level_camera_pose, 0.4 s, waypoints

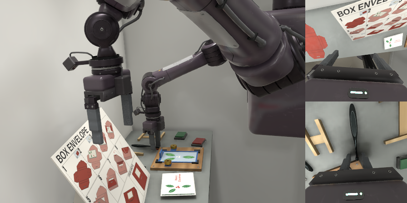R -25 491 1243, 0 100 0, 51 0 86, 34. L -99 200 624, 1 100 0, 43 0 90, 110. Base. Camera 511, -2 23 97, 100 8 0
R494623561500600500551500586034 L475550406501600500543500590110 B500500500

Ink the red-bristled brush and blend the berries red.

R494623561500600500551500586000
